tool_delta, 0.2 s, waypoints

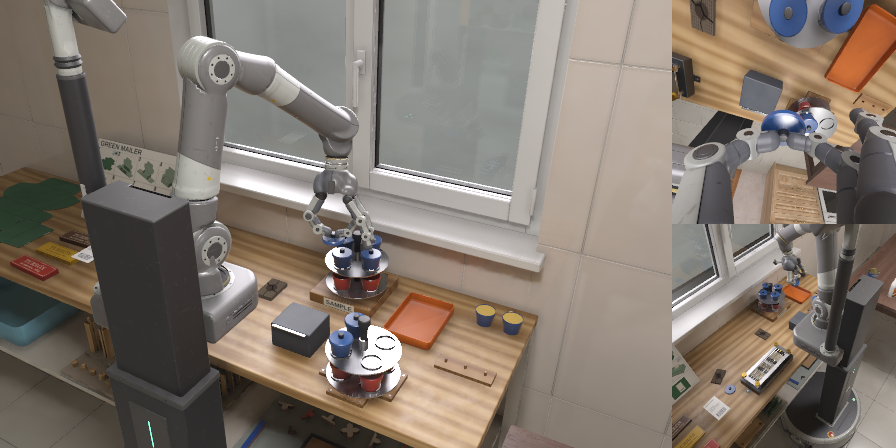R -9 801 1414, -5 97 -26, 98 0 -19, 7, tips 0 -17 158, 30 94 176, 0 13 160, -30 94 177. Base. Camera 1098, 0 48 88, 100 0 0

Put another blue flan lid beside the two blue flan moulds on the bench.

R497530498505500517493t500510494i500500500m500482489r500500500 B500500500
